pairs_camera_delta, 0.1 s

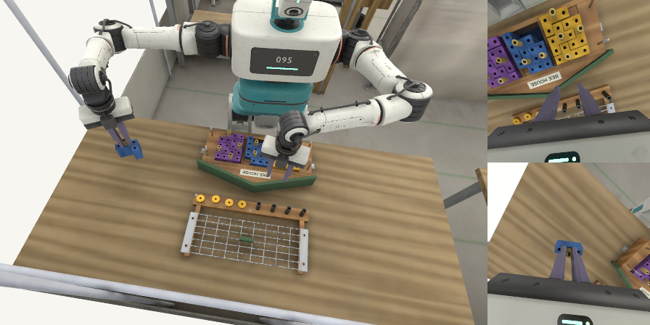R -385 -67 848, -5 50 86, 94 -28 22, 13. L 111 40 861, -4 50 87, 94 30 -13, 44. Base. Camera 878, 4 -50 -87

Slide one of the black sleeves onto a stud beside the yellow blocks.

R: position x=+61 y=-4 z=-19 rotation rx=+0.0 ry=+2.2 rz=+2.7 grip=-13 | L: position x=+40 y=+40 z=-22 rotation rx=+0.3 ry=-4.8 rz=-8.2 | base forward=+0 left=+0 turn_left=+0.0
